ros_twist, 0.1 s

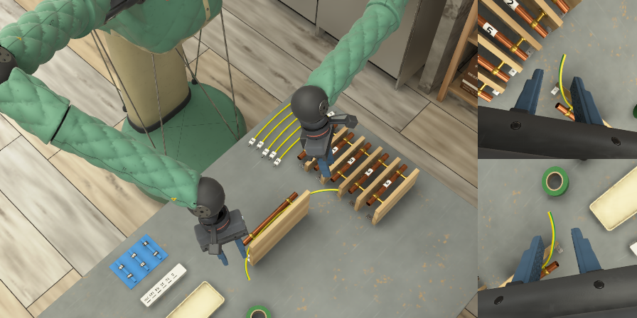R 803 -461 992, 38 0 -93, -45 -88 -18, 36. L 801 -122 993, 38 0 -93, 48 -86 19, 36. Base. Camera 1267 -848 2433, -38 35 -86, 71 71 -3

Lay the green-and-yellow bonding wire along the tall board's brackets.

right_twist: {linear: {x: -0.016, y: -0.094, z: 0.067}, angular: {x: 0.00, y: 0.00, z: 0.00}}
right_gripper: {position: 0.036}
left_twist: {linear: {x: -0.029, y: 0.097, z: 0.066}, angular: {x: 0.00, y: 0.00, z: 0.00}}
left_gripper: {position: 0.036}
cmd_vel: {linear: {x: 0.000, y: 0.000}, angular: {z: 0.00}}
